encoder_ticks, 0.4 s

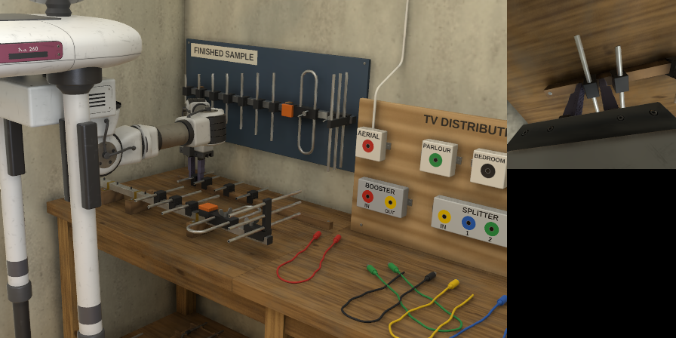R joints 5 91 -94 64 -88 87 -123, 815 297 39, 0 0 -100, 5 -100 0, 29. Torso joints 649. Base. Camera -581 -1287 665, 70 66 -27, 69 -72 3
2101,3079,980,2779,1047,3035,647,29,649,0,0,2048

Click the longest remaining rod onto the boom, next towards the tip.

2102,3082,982,2780,1049,3039,648,0,649,0,0,2048
